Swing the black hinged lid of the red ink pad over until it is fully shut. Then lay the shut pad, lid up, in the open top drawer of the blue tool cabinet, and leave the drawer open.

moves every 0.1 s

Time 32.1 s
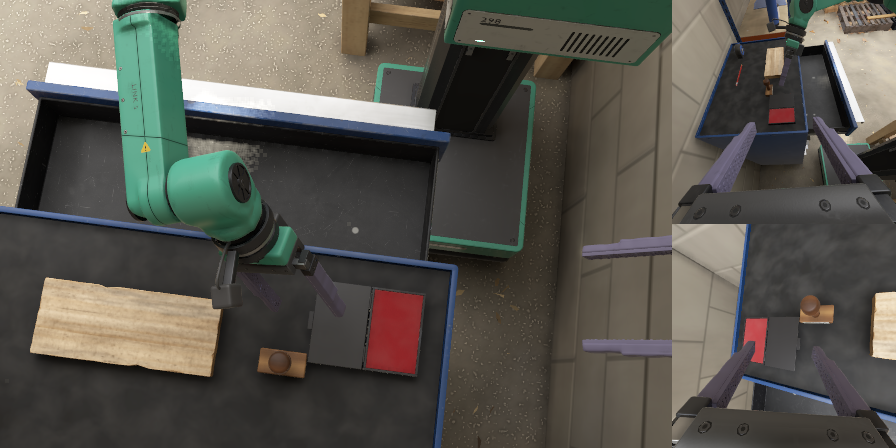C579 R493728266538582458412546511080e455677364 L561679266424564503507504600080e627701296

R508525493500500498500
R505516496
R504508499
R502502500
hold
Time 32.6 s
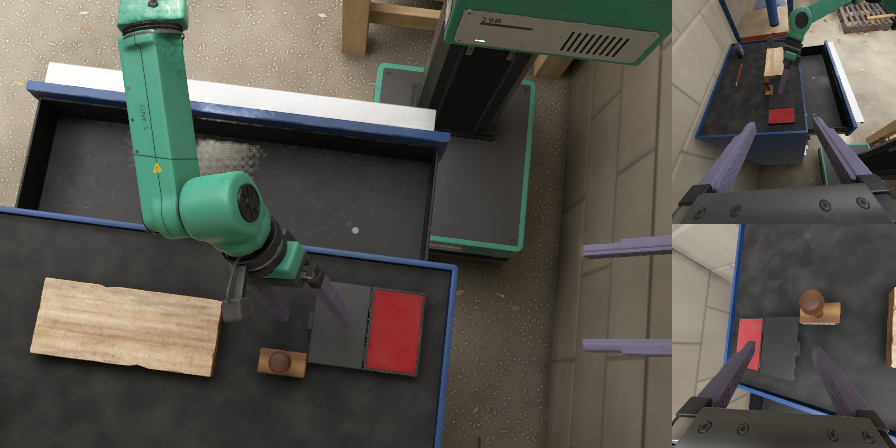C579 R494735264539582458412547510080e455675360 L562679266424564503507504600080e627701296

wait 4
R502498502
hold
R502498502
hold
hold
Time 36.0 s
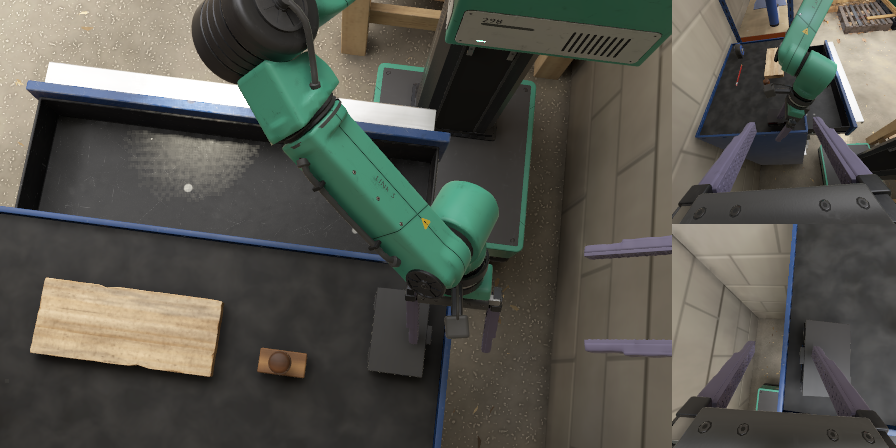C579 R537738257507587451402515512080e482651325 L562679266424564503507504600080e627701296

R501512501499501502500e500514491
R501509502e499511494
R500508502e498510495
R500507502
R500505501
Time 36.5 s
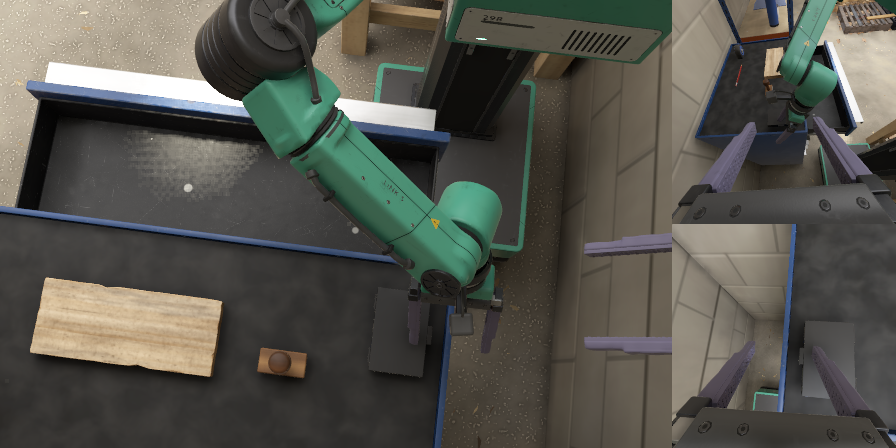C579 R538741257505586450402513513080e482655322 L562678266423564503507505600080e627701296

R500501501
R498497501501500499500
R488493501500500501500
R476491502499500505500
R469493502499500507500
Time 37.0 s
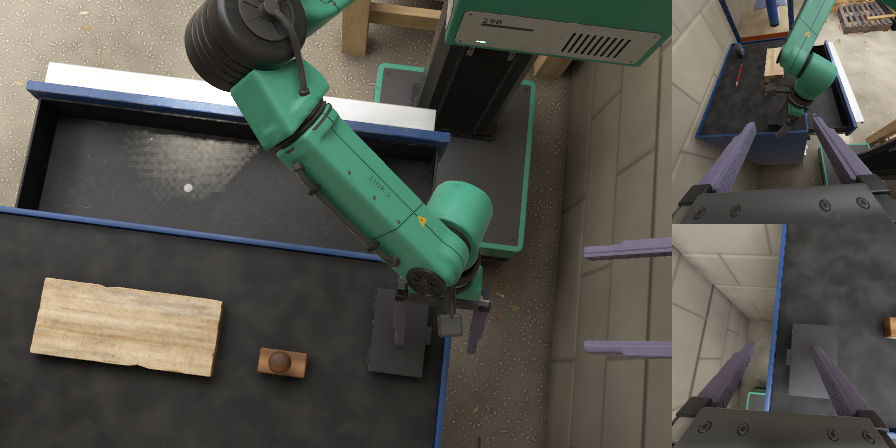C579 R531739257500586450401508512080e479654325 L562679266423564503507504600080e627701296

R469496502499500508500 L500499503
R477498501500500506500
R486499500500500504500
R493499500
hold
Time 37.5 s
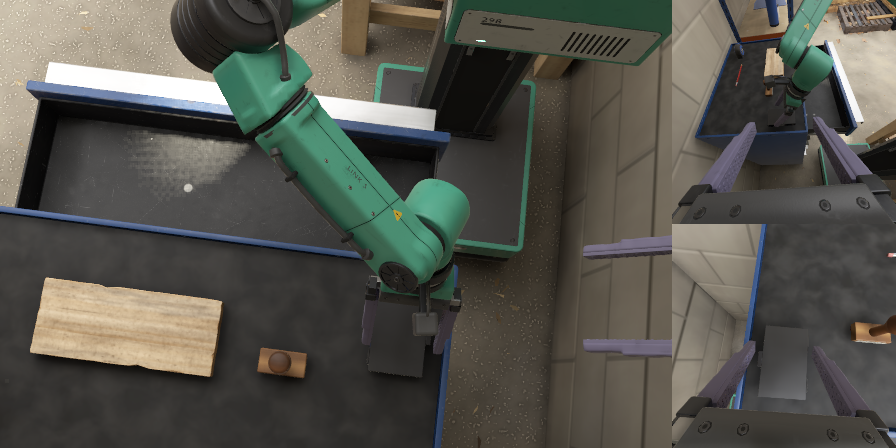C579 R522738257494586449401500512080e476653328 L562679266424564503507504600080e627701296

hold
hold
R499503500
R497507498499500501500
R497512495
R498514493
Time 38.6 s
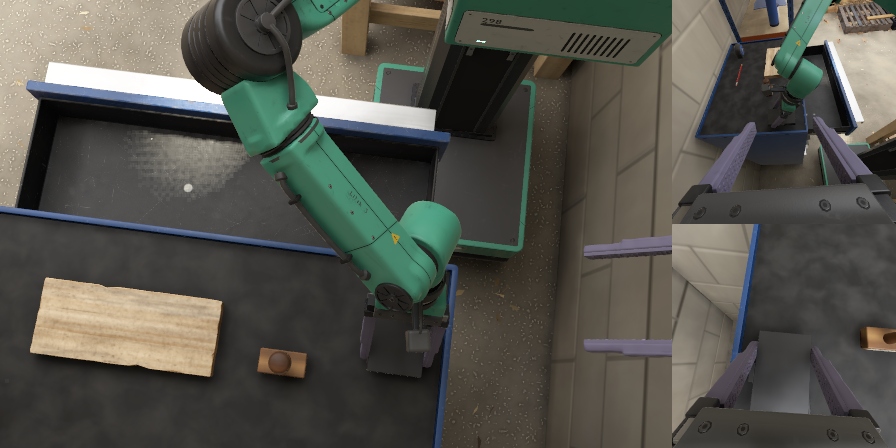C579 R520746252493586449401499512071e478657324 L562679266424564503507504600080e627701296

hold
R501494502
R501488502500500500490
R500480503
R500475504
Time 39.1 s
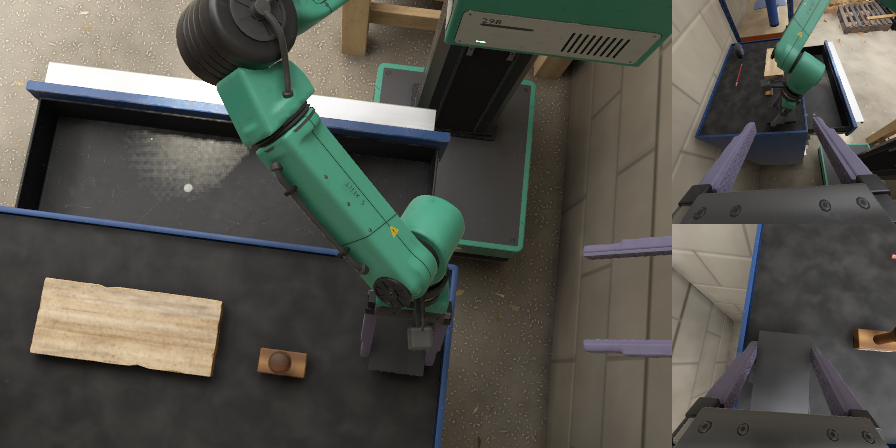C579 R520740253493586449401499512071e477655326 L562679266424564503507504600080e627701296

R501477504
R501484503
R500492502
hold
hold
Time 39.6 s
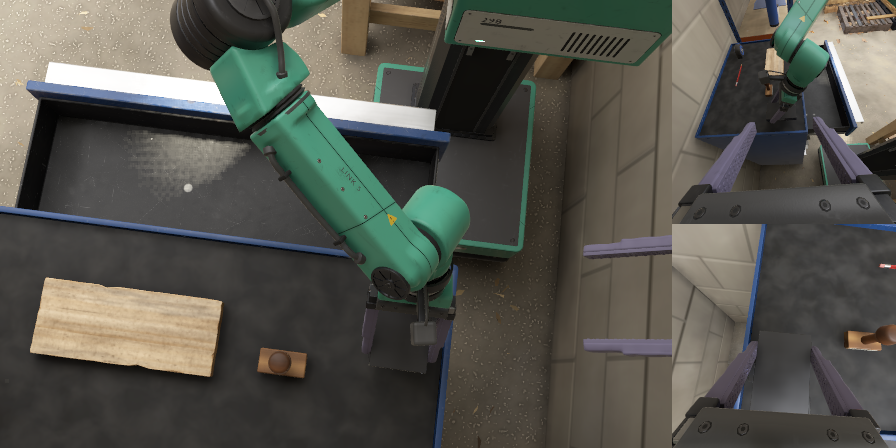C579 R521735254493586449401499512071e476653329 L562679266424564503507504600080e627701296

hold
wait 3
R500500501
hold
hold
hold
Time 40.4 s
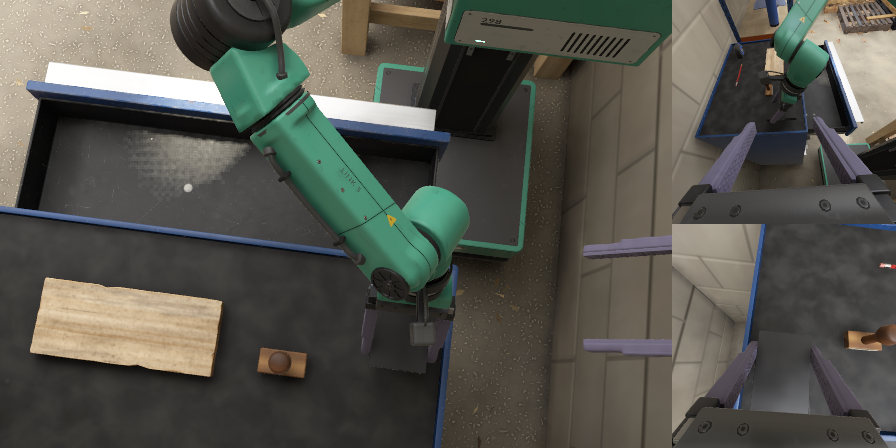C579 R520735254493586449401499512071e476653329 L562679266424564503507504600080e627701296

R500499505500497500500
R499499509500494500500
R498498516500489500500
R497498522500485500500
R497499529500479499500
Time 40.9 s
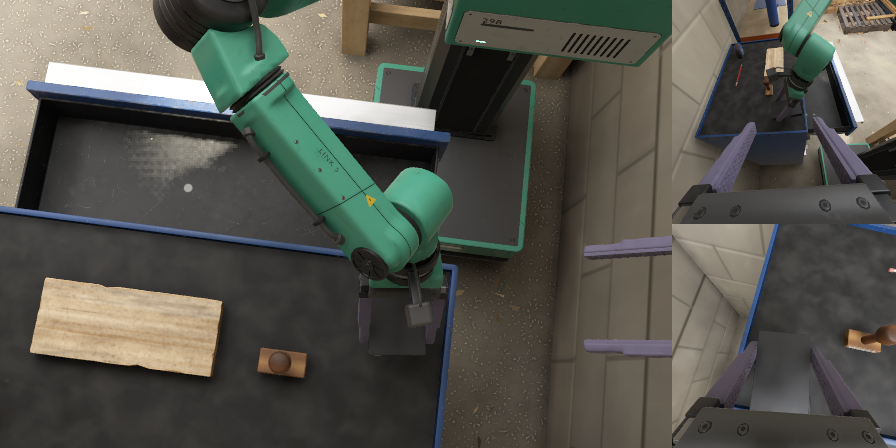C579 R520735259501586448400499497071e470655335 L562679266423564503507504600080e627701296

R497500535500475499500
R497500538500473500500
R496500539500473500500
R496499539501473500500
R497499539501472500500
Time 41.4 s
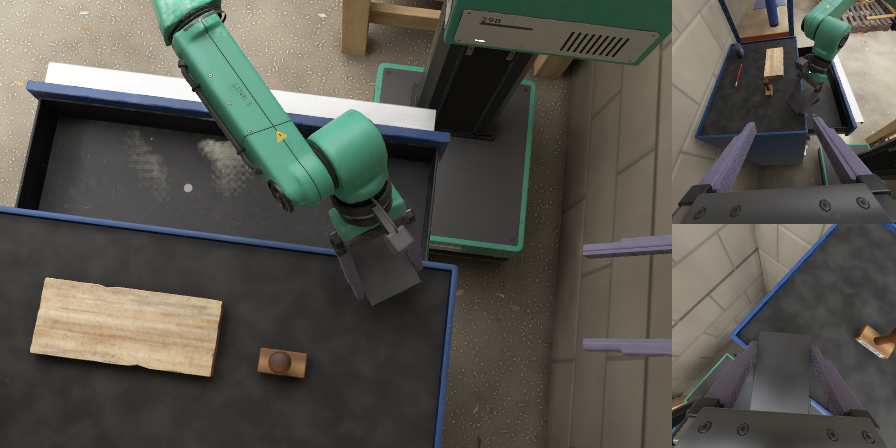C579 R517735279525585454413500451071e456673360 L562679266424564503507504600080e627701296

R497500539501472500500
R497501540501472500500e504545537
R496502541500472500500e510536531
R495506540501472501500
R496516538501473501500
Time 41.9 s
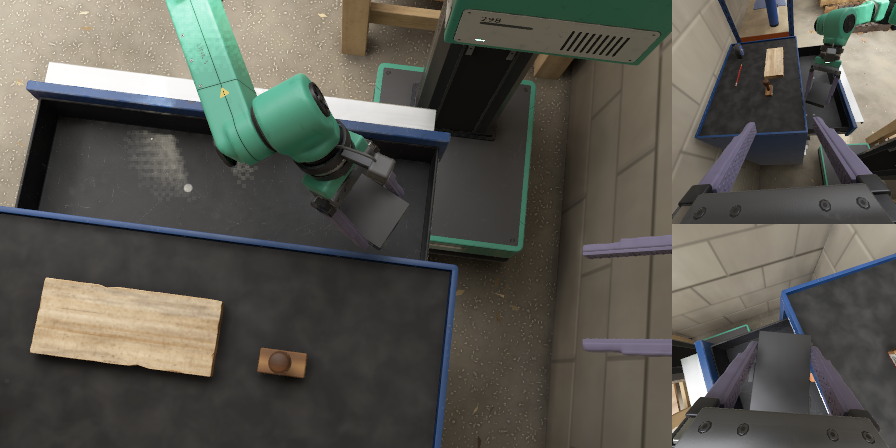C579 R515736299545585472449499414071e458696380 L562679266424564503507504600080e627701296

R496527534501474501500
R497540522501480501500
R499549510501487500500
R500549504501493500500
R500545502500497501500e495493488
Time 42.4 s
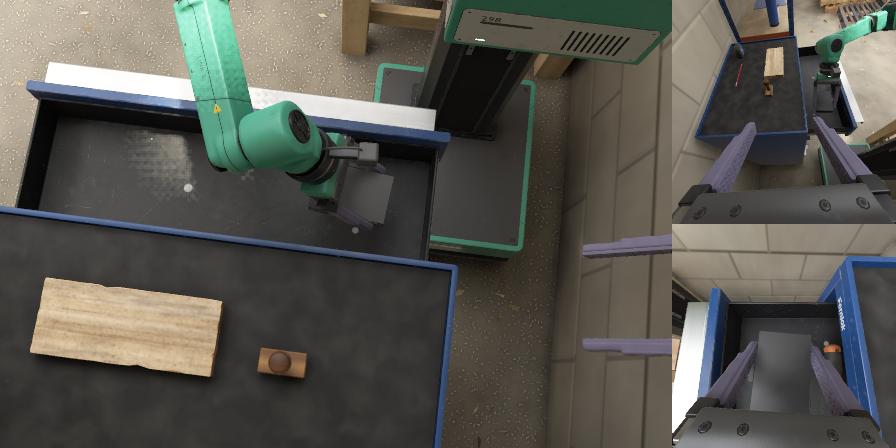C579 R514757309552585489479500402071e460699383 L562679266424564503507504600080e627701296

R500540501
R500535501
R500526501
R500518501
R500512501500500500500
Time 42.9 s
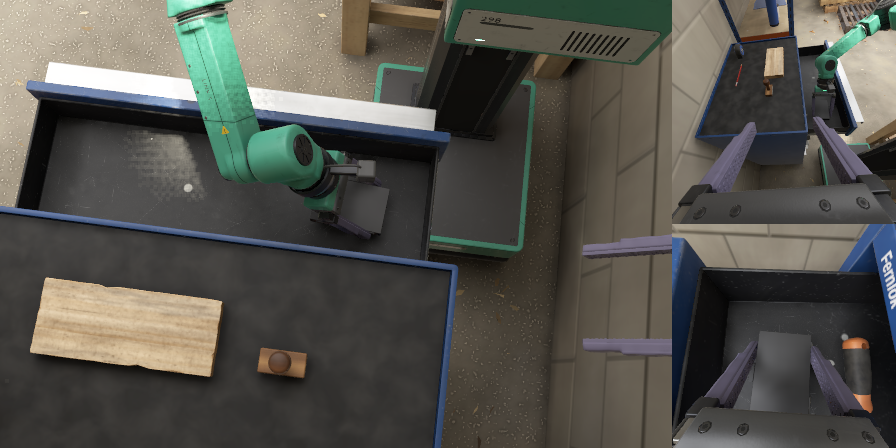C579 R514775309551585489479500402071e458698378 L562679266424564503507504600080e627701296

R501509501
hold
hold
hold
R500499501
hold
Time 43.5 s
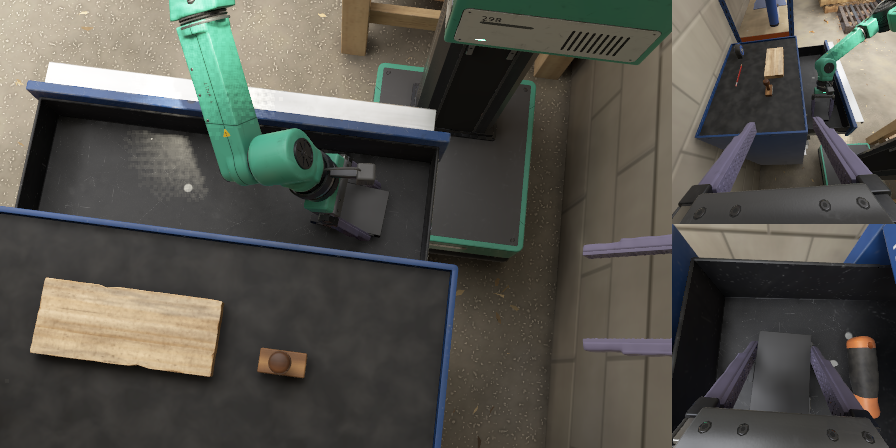C579 R514777309551585489480500402071e459699378 L562679266424564503507504600080e627701296

hold
hold
R501499501500500500510
hold
hold
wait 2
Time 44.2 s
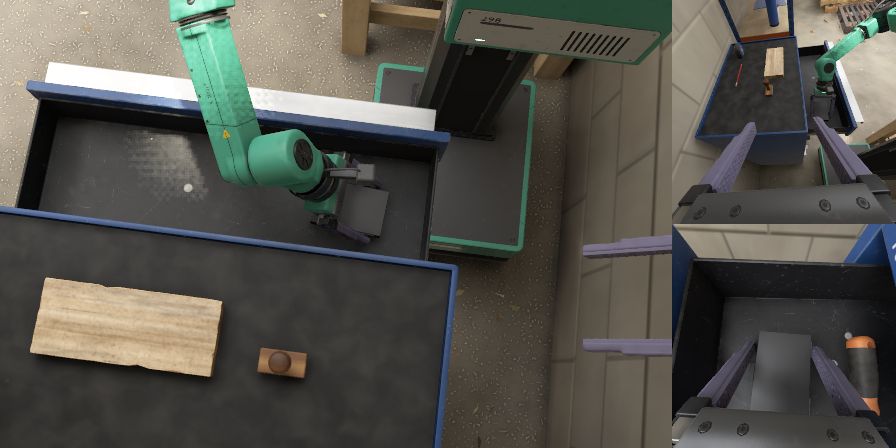C579 R514777308551585489480500402080e459700378 L562679266424564503507504600080e627701296

R500496502
R500491502
R500482502
R499472502
R497463502
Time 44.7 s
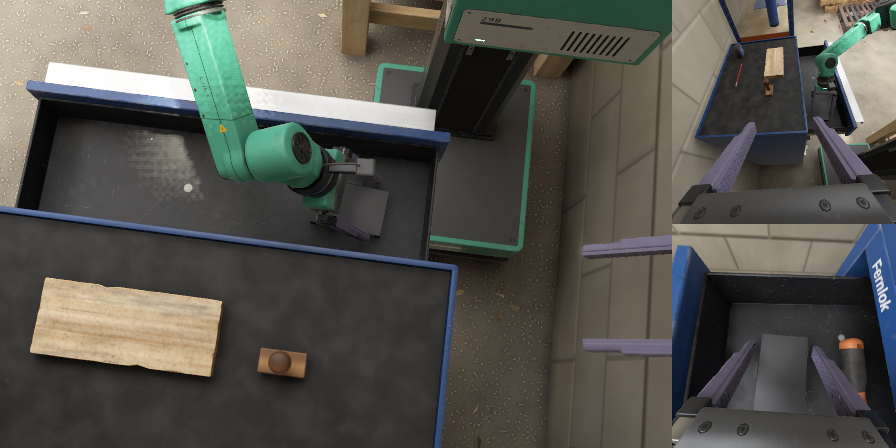C579 R513770309551585489480500402080e458696379 L562679266424564503507504600080e627701296

R495456503
R493452503
R493452503
R494456502
R496461502
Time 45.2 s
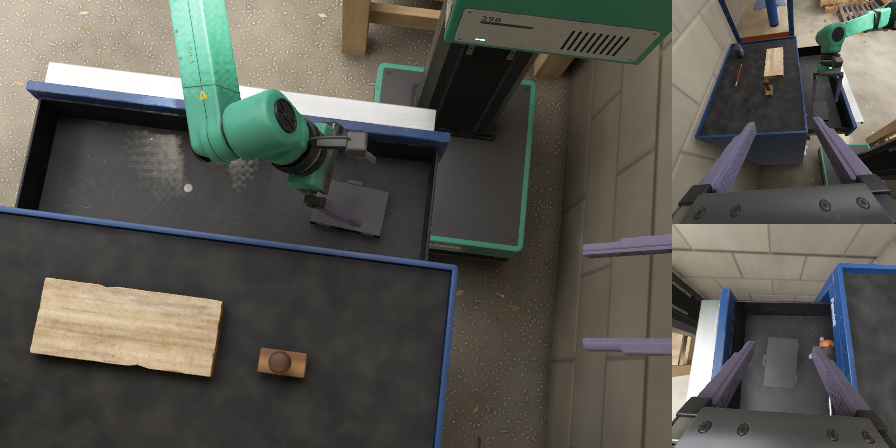C579 R510746310551585489479500402080e461699386 L562679266424564503507504600080e627701296

R497471502
R499482502
R500491502
hold
hold
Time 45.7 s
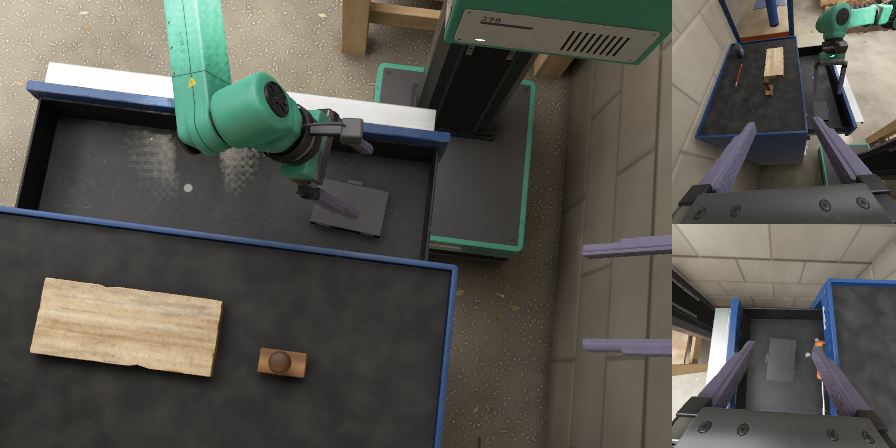C579 R508737310551585489480500402080e461699385 L562679266424564503507504600080e627701296

hold
hold
hold
R501499500
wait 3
R501499501
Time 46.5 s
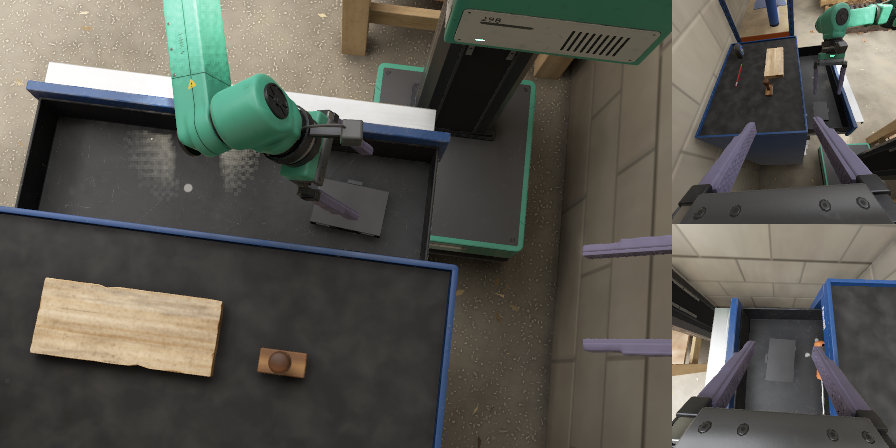C579 R509737310551585489480500402080e460699385 L562679266424564503507504600080e627701296

hold
hold
hold
hold
hold
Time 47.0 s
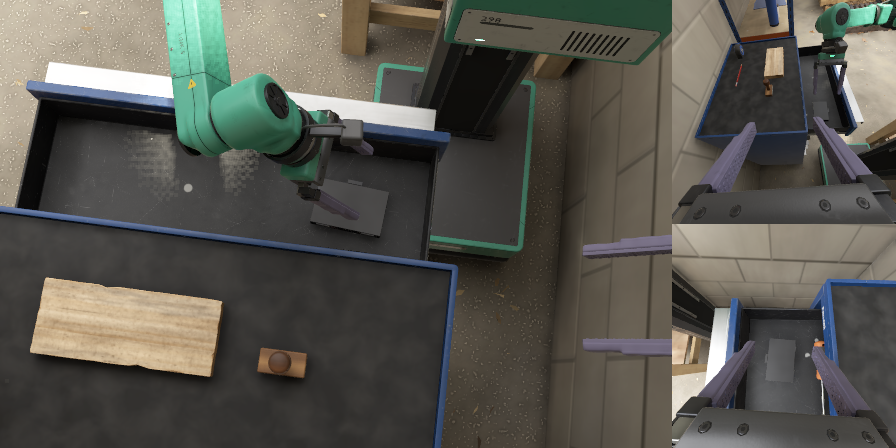C579 R509737310551585489480500402080e460699385 L562679266424564503507504600080e627701296

done
